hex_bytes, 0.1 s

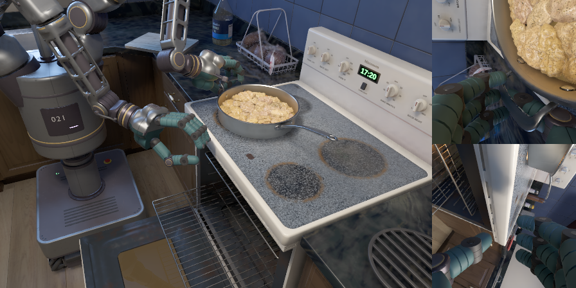R -56 635 833, 90 28 -34, 36 -91 19, 45, tips 0 -38 231, 37 35 234, 0 35 234, -37 35 234. L 81 572 1263, 66 44 61, -33 90 -30, 2, tips 0 12 230, 37 -7 232, 0 -18 235, -37 -1 229. Camera 1270, 1 59 81, 100 -2 0

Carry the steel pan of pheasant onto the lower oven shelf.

7FF800800800800800C6D80080080080080080080080080080080080082E7CF85F80384D825FFF800800800800800800800800800800800800
